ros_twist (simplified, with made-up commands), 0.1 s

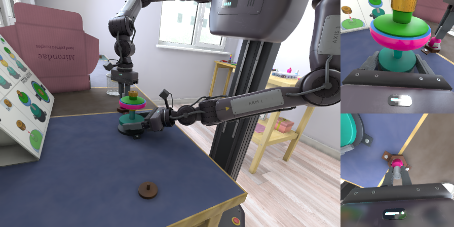R 397 -290 905, 0 0 -100, 43 -90 0, 18. L 442 -126 877, 60 -74 -31, -78 -63 0, 90. Base. Camera 720 385 1173, -61 -68 -40, -77 62 12

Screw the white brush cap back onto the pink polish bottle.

right_twist: {linear: {x: 0.001, y: 0.001, z: -0.003}, angular: {x: -0.07, y: 0.06, z: -1.91}}
right_gripper: {position: 0.012}
left_twist: {linear: {x: 0.000, y: 0.000, z: 0.000}, angular: {x: 0.00, y: 0.00, z: 0.00}}
left_gripper: {position: 0.084}
cmd_vel: {linear: {x: 0.000, y: 0.000}, angular: {z: 0.00}}
